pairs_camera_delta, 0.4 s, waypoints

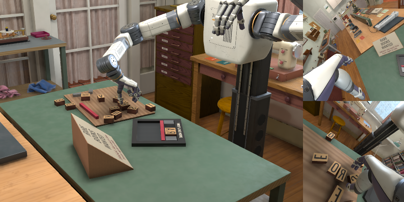R -110 -3 1836, 0 93 37, 87 -18 45, 51, tips 15 14 125, 24 80 125, 6 80 126, -10 40 66, -21 39 59. L 243 -226 1224, -1 93 37, 80 -22 56, 96, tips 15 12 123, 21 -106 124, 4 -106 125, -13 -107 122, -28 -104 102. Base. Camera 744, 1 -93 -37

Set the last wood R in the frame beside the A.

R: position x=-17 y=-5 z=+21 rotation rx=+0.3 ry=-2.6 rz=-0.7 grip=+1 thumb thumb_x=+0 thumb_y=+0 thumb_z=+0 index index_x=+0 index_y=+0 index_z=+0 middle middle_x=+0 middle_y=+0 middle_z=+0 ring ring_x=+0 ring_y=+0 ring_z=+0 little little_x=+0 little_y=+0 little_z=+0 | L: position x=+0 y=+0 z=+0 | base forward=+0 left=+0 turn_left=+0.0
